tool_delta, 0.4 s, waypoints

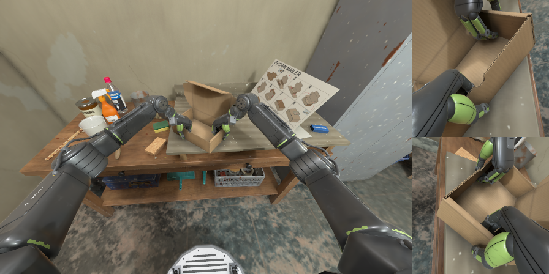R 74 471 484, 9 99 -9, -86 12 49, 15, tips 14 33 123, 20 63 124, 3 61 124, -12 60 121, -27 61 109. L -109 483 505, -8 99 -6, -83 -10 -55, 0, tips 18 -41 124, 17 -53 124, 4 -50 123, -12 -46 119, -28 -51 109. Base. Head -2 44. Camera 581, 0 70 72, 100 0 0

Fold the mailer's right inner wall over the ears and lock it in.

R503490432499500501533t501478501i501520501m501520501r500522501l499524500 L500504520497500499500t502467483i503517493m500505498r500499500l500500500 B500500500
